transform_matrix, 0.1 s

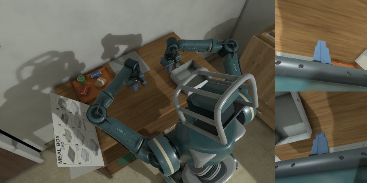R 464 -134 186, 0 0 -100, 0 100 0, 0. L 458 115 184, -1 1 -100, -1 100 1, 0. Base. Camera -106 346 1075, 51 -22 -83, -50 -86 -8
right matrix: -1.000 0.005 0.002 0.464 0.005 1.000 0.003 -0.134 -0.002 0.003 -1.000 0.186; gripper: 0.000
left matrix: -1.000 -0.011 -0.008 0.458 -0.011 1.000 0.009 0.115 0.008 0.010 -1.000 0.184; gripper: 0.000
base: 0.000 0.000 0.000

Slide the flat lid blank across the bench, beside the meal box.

right matrix: -1.000 0.005 0.002 0.463 0.005 1.000 0.004 -0.135 -0.002 0.004 -1.000 0.186; gripper: 0.001
left matrix: -1.000 -0.011 -0.008 0.457 -0.011 1.000 0.010 0.114 0.008 0.010 -1.000 0.184
base: 0.005 0.016 0.001
